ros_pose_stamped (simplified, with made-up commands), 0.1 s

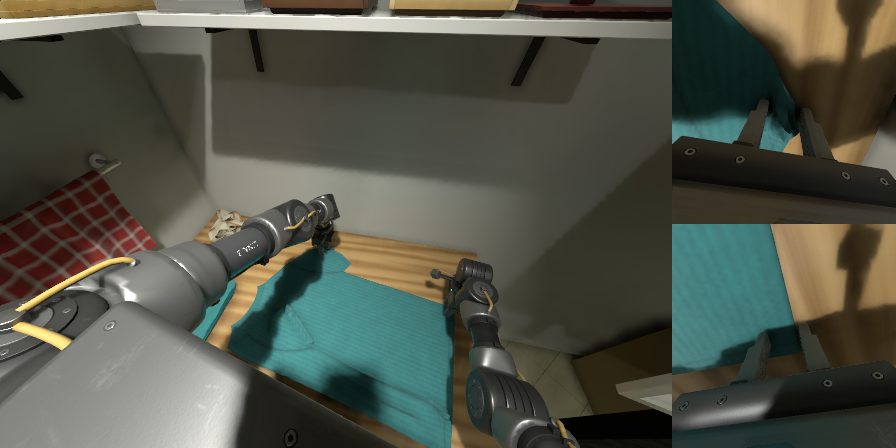R 581 -196 13, -5 0 -100, 100 0 -5, 36. L 649 310 15, 0 0 -100, 100 0 0, 38. Base. Head 23 46. Camera 123 31 775, 64 27 -72, 39 -92 0
right_pose: {position: {x: 0.5809, y: -0.1959, z: 0.0135}, orientation: {x: -0.707, y: -0.707, z: 0.020, w: 0.018}}
right_gripper: {position: 0.0359}
left_pose: {position: {x: 0.6490, y: 0.3099, z: 0.0146}, orientation: {x: 0.707, y: 0.707, z: 0.001, w: 0.002}}
left_gripper: {position: 0.0376}
base: {forward: 0.0000, left: 0.0000, turn_left: 0.000}
head: {pan: 0.400, tilt: 0.801}

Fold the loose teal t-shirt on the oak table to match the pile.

right_pose: {position: {x: 0.5784, y: -0.1959, z: 0.0113}, orientation: {x: -0.707, y: -0.707, z: 0.021, w: 0.018}}
right_gripper: {position: 0.0299}
left_pose: {position: {x: 0.6483, y: 0.3106, z: 0.0128}, orientation: {x: 0.707, y: 0.707, z: 0.002, w: 0.000}}
left_gripper: {position: 0.0286}
base: {forward: 0.0001, left: 0.0000, turn_left: 0.000}
head: {pan: 0.398, tilt: 0.800}
